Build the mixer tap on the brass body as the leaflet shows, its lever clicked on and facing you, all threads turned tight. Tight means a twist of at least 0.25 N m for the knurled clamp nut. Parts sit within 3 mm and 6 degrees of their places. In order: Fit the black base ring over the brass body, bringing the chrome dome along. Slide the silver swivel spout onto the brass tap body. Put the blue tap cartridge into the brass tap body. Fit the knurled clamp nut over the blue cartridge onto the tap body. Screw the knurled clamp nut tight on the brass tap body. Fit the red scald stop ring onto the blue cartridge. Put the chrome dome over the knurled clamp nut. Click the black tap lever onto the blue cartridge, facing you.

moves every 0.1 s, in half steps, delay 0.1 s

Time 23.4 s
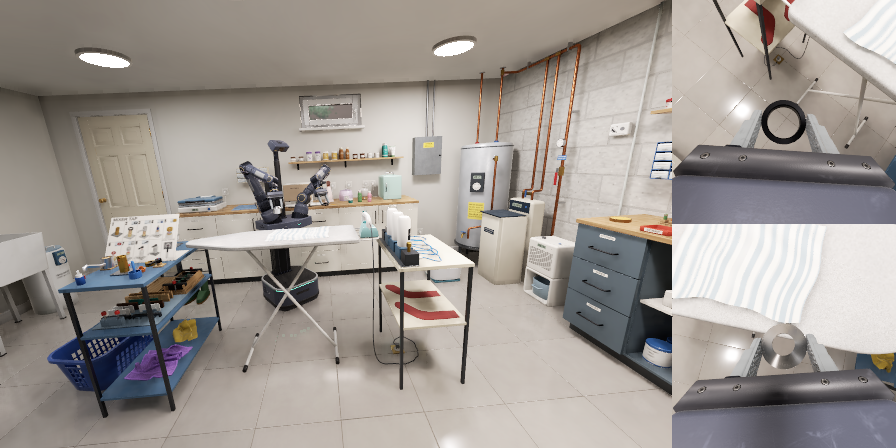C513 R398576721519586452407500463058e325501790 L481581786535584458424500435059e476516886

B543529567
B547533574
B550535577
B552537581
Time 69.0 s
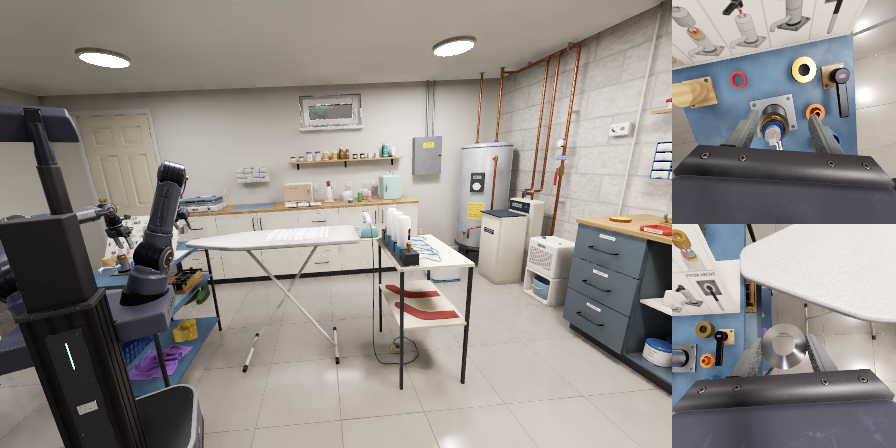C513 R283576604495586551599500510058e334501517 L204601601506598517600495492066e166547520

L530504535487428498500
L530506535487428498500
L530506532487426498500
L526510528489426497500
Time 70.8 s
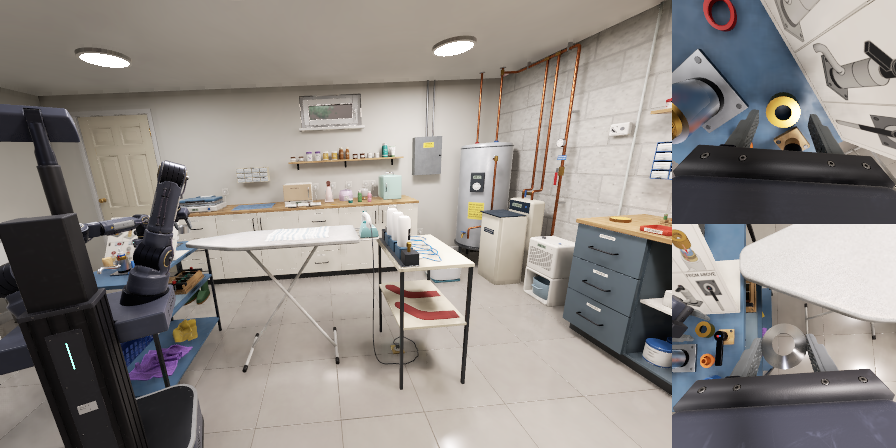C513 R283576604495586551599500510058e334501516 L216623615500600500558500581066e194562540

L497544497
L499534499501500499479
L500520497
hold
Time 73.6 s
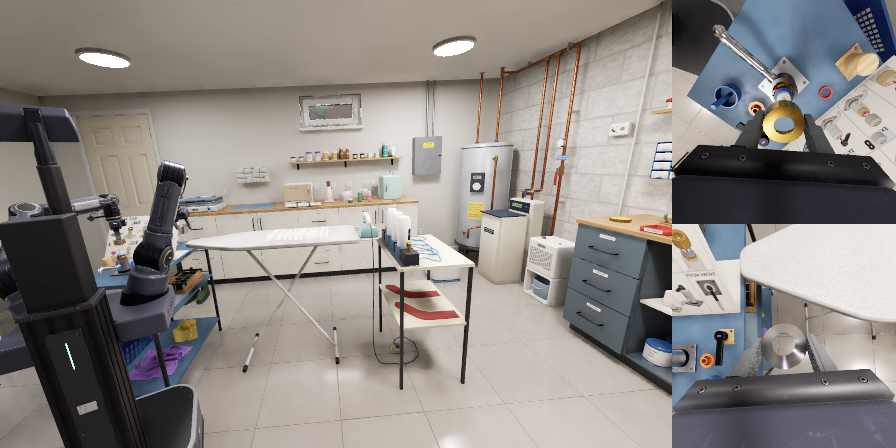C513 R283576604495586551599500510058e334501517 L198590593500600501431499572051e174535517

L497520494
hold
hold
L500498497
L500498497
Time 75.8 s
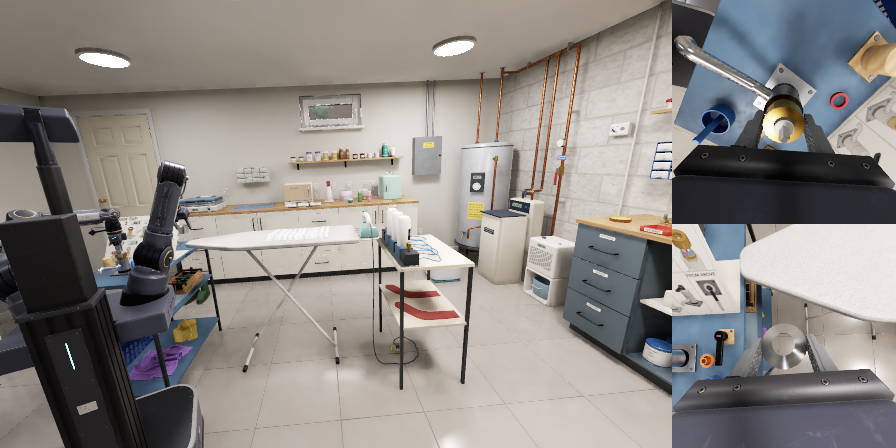C513 R283576604495586551599500510058e334501517 L197609591501600500464500593051e168544519

L500502497501626501500
L500502497501626501500e487526504
L500502497501626501500
L500502497501628501500
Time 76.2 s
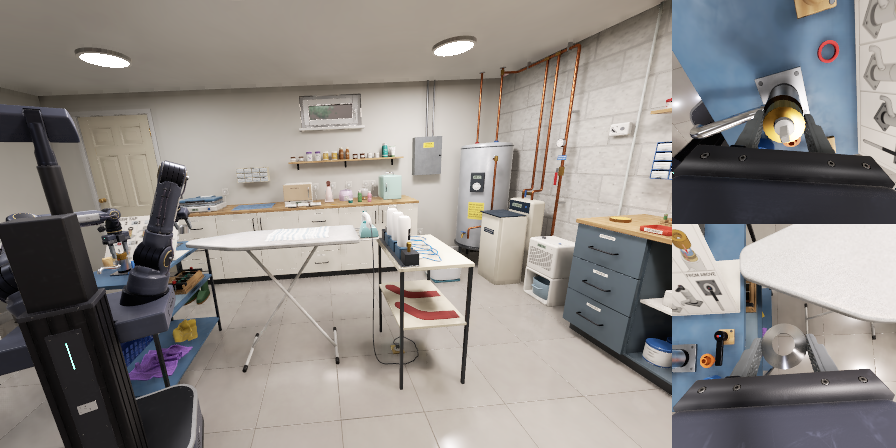C513 R283576604495586551599500510058e334501517 L197609592500600500551500586051e166548519

L500502497500624500500
L500502497500624500500
L500502497500624500500
L500502497500626500500
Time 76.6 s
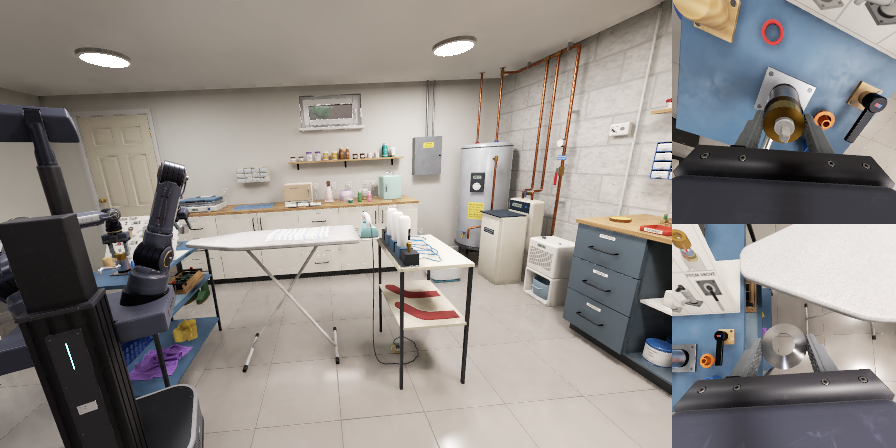C513 R283576604495586551599500510058e334501516 L197609592500600500597500525051e165550520

L500502497500628500500e493522504
L499502496501628501500
L497502497501626501500
L497502497501624501500
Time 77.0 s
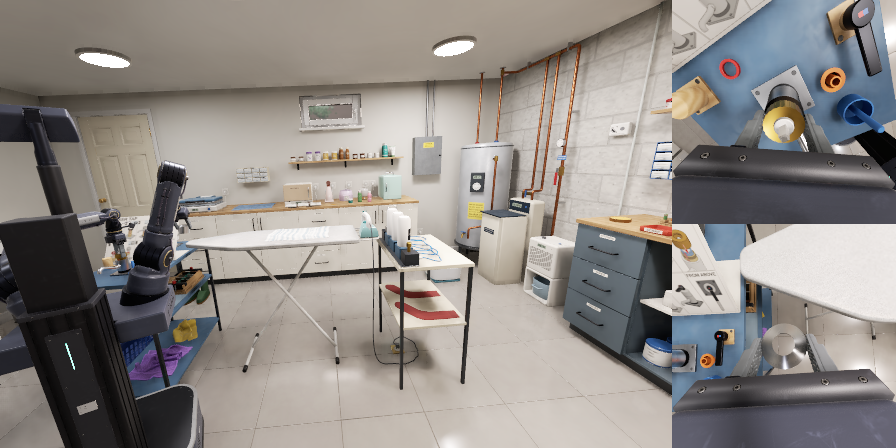C513 R283576604495586551599500510058e334501517 L197609592501600501580500440051e163554520

L497502497500624503500e497522506
L497502497501624501500
L499502499501626501500
L499502499501626501500
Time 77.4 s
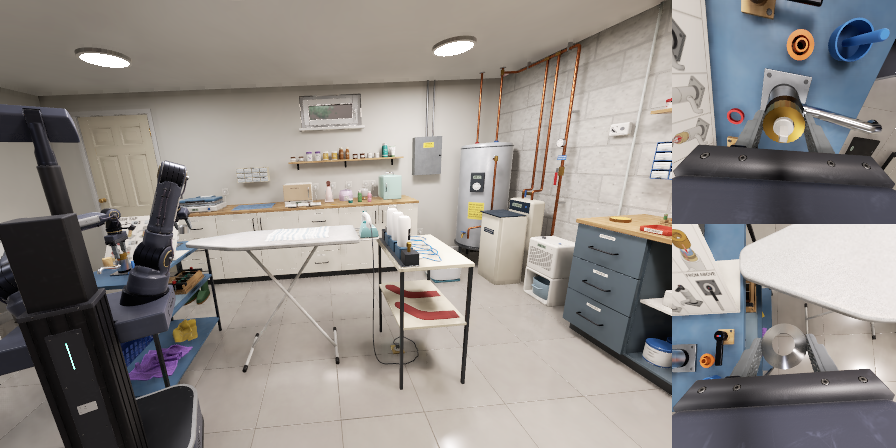C513 R283576604495586551599500510058e334501517 L197609592500600500493500400051e163558521

L499502499501628501500
L499502499500626500500
L499502499500626500500e497518503
L499502499501616501500
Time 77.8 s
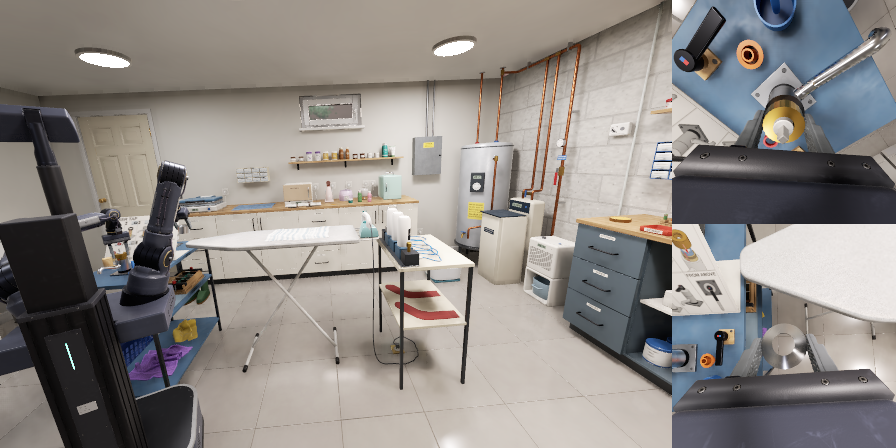C513 R283576604495586551599500510058e334501517 L197609591500600500424500435051e162559521

L499502499501574501500
L499502499500530500500
hold
hold
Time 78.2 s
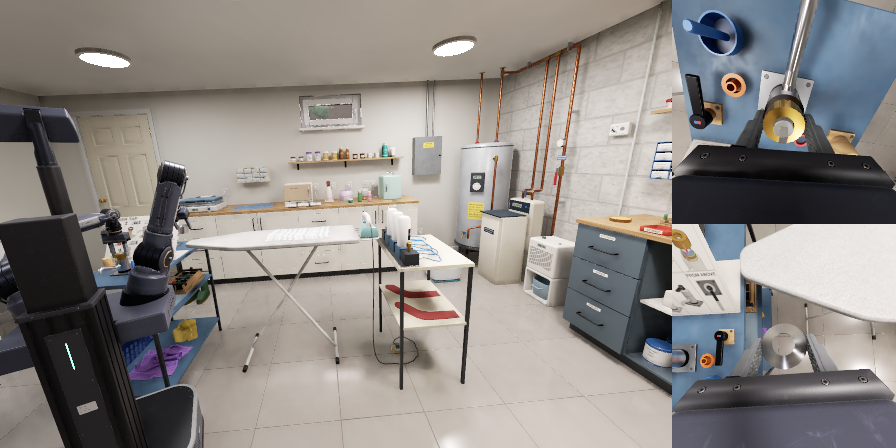C513 R283576604495586551599500510058e334501517 L197609591500600501401500485051e162561522

L500498497
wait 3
L500498497500500500510
L499498499500500500509
hold
hold
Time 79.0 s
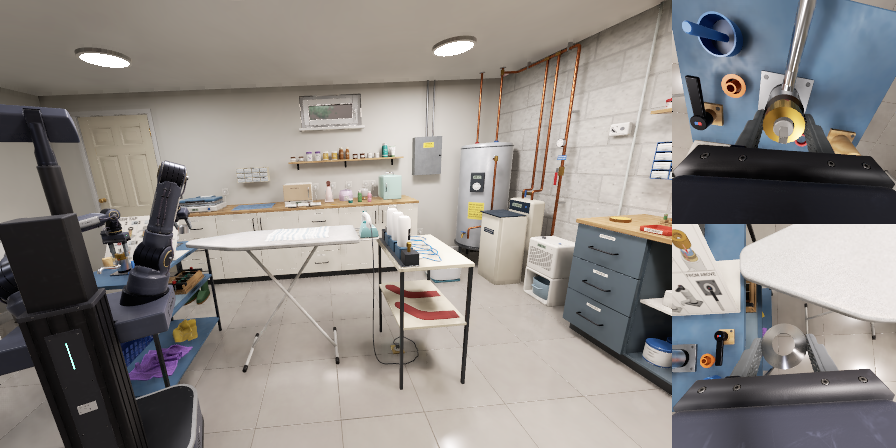C513 R283576604495586551599500510058e334501516 L197609591500600500401500486055e162561522

L501500499500496500500
L501500499500460500500
L501502499500414500500
L499500499500386500500
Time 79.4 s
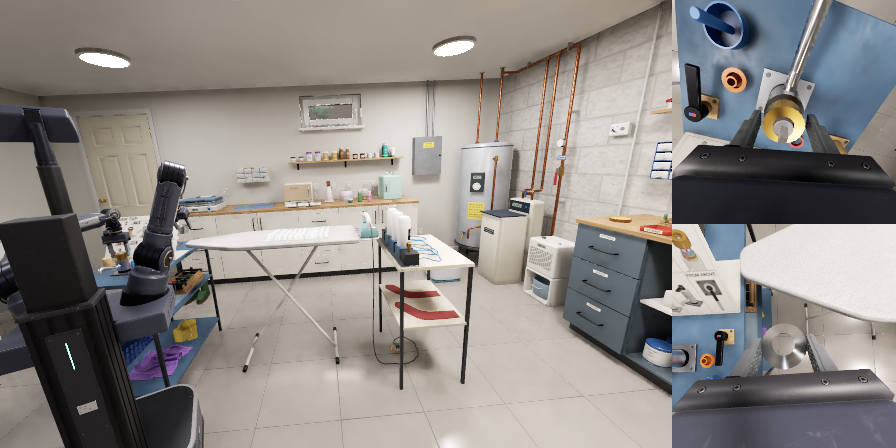C513 R283576604495586551599500510058e334501516 L197609592500600500406500467060e162560522

L500500497500376500500
L500498497501376499500e500496500
L500498497501376499500
L499500499500374500500
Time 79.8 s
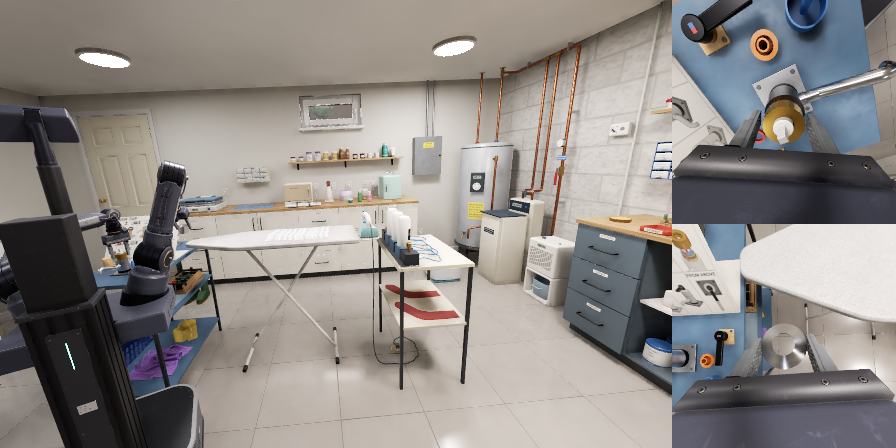C513 R283576604495586551599500510058e334501516 L197609592500600501466501406060e162558521

L500498500500376500500
L501498499500378500500
L500498497501376499500
L500498497501374499500
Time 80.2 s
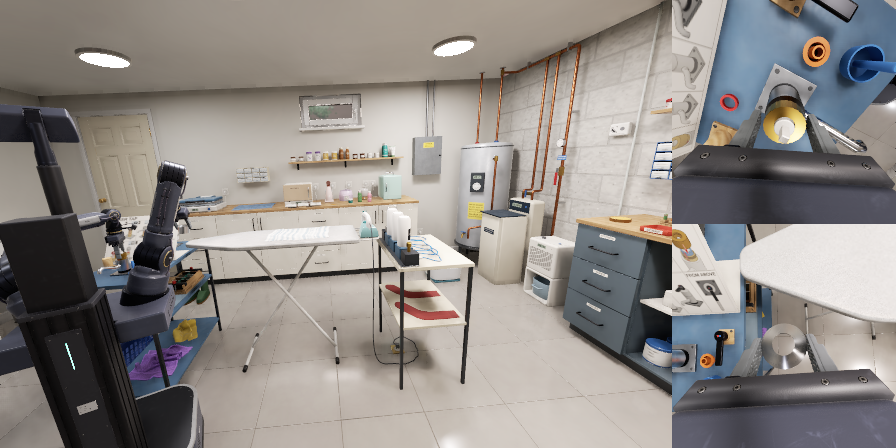C513 R283576604495586551599500510058e334501517 L197610592500600500553500415060e163555521

L500500497500376500500e504490499
L501498499500374500500
L500498497500376500500
L500498497501376499500
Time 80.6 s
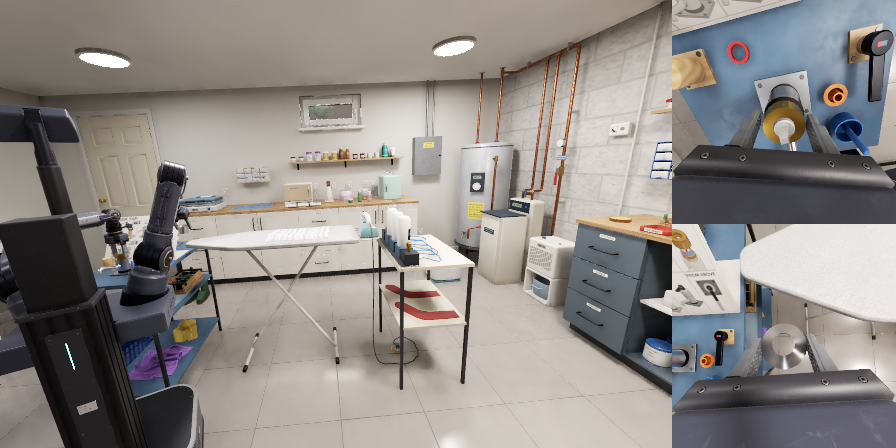C513 R283576604495586551599500510058e334501516 L197610592500600500599500488060e164552520

L500500497501376499500e504490499
L499498499500376500500
L501498499500376500500
L501498499500374500500
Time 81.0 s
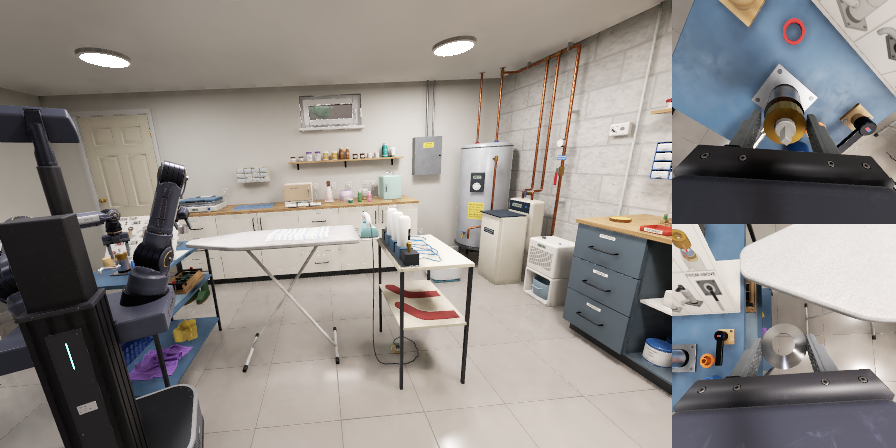C513 R283576604495586551599500510058e334501516 L196610592500600500571500570060e165549519

L500498497501376499500
L499498499501374499500
L500498497499376499500e508486500
L501498499499378499500
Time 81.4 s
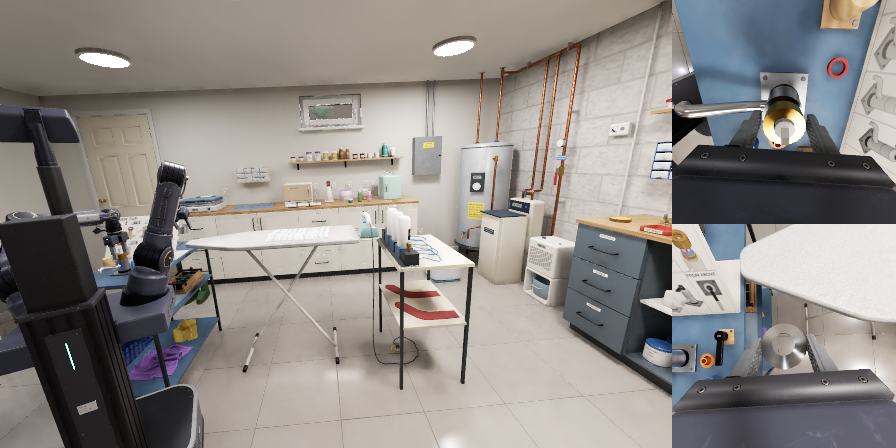C513 R283576604495586551599500510058e334501516 L197609592500600500478500598060e168543519

L501500499500380500485
L500498497500416500500
L500498497500462500500
hold
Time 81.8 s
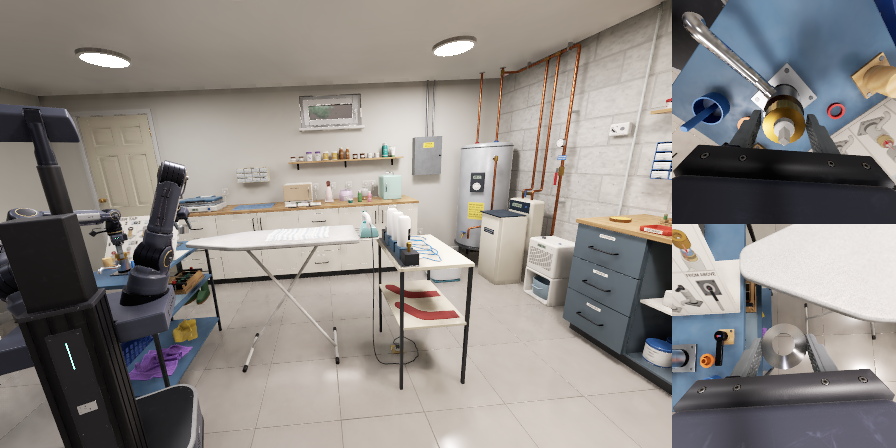C513 R283576604495586551599500510058e334501517 L197609591500600500427500569052e169541518

hold
hold
L500500500500504500500
L500500500500540500500
L500500500500588500500
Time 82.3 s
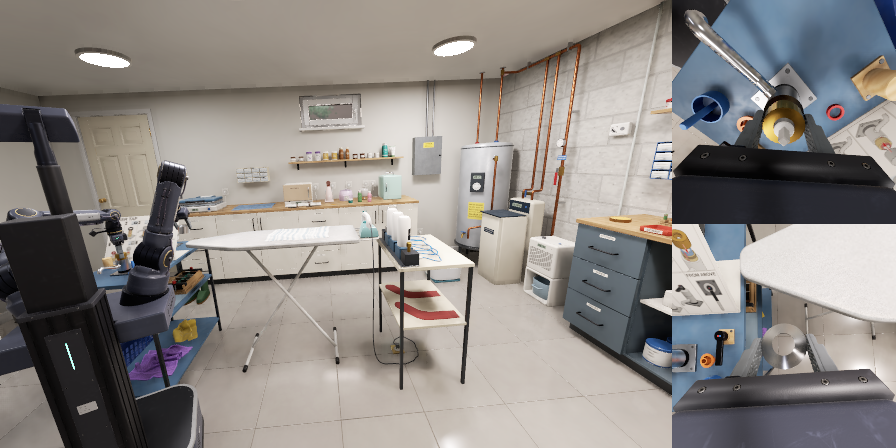C513 R283576604495586551599500510058e334501517 L197609591500600500434500575052e169541518

L500500500501618501500e486524502
L499500499501624501500
L500500497501626501500
L500500497501626501500
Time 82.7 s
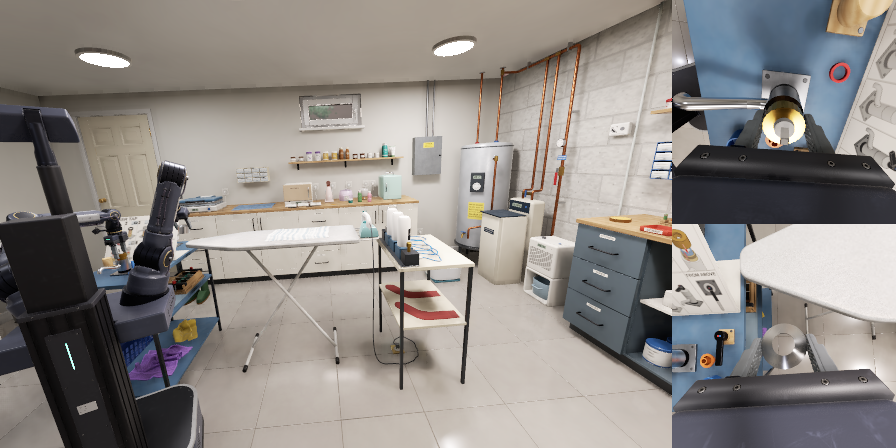C513 R283576604495586551599500510058e334501517 L197610592500600500504500600052e167544519

L500500497500624500500
L500500497500626500500
L500500497500626500500e490526504
L500500497500624500500
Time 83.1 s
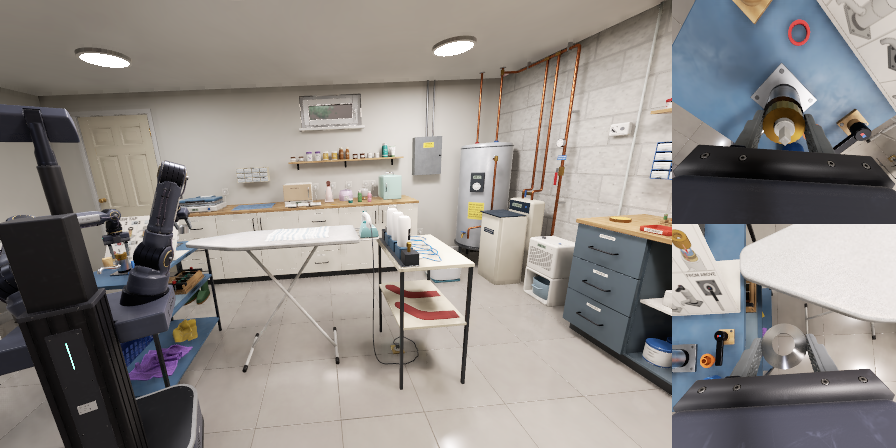C513 R283576604495586551599500510058e334501516 L197610592500600500581500559052e166548520

L500500497500622500500
L500500497500624500500
L500500497500624500500
L500500497500624500500
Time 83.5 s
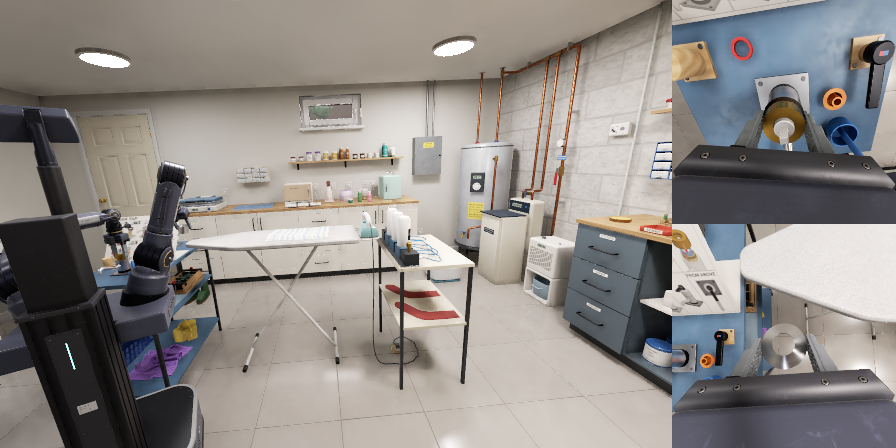C513 R283576604495586551599500510058e334501516 L197610592500600500596500473052e164552520

L497500497500624500500e493522504
L497500497501622501500
L497500497501622501500
L497500497501622501500
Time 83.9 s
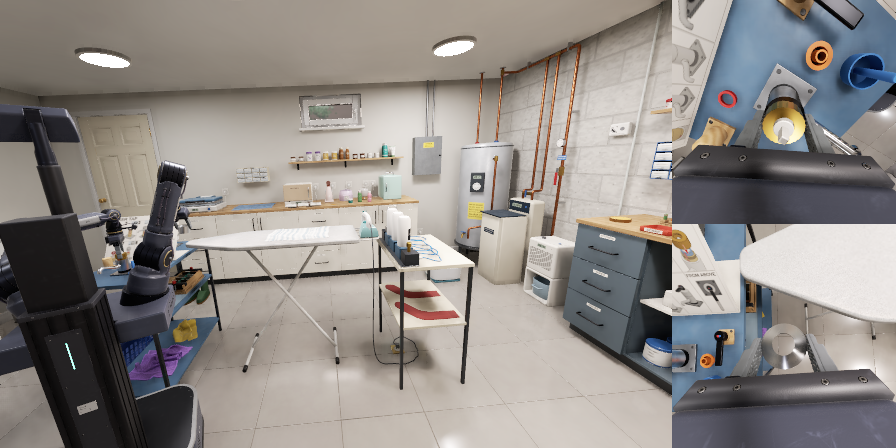C513 R283576604495586551599500510058e334501517 L197610592500600500529500404052e163556521

L499500499501624501500
L499500499501626501500
L499500499501624501500e497516503
L499500499500622500500
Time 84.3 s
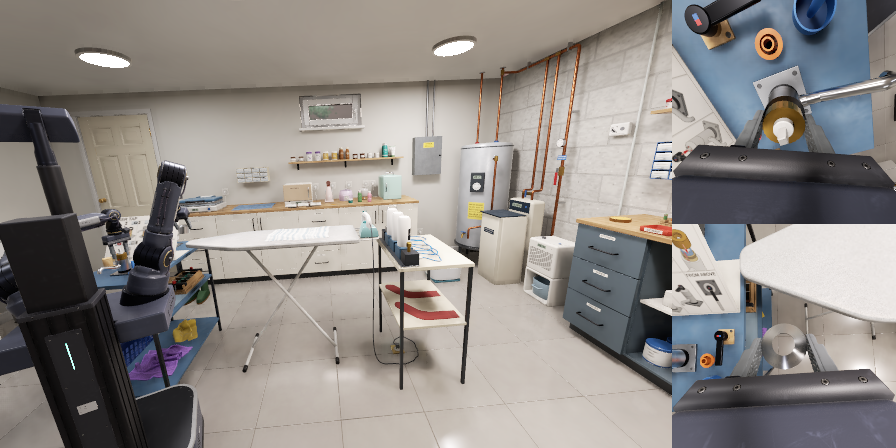C513 R283576604495586551599500510058e334501517 L197610591500600500452500412052e163558521

L499500499500622500500
L499500499500622500500
L499500499500586500500
L499498499500536500500
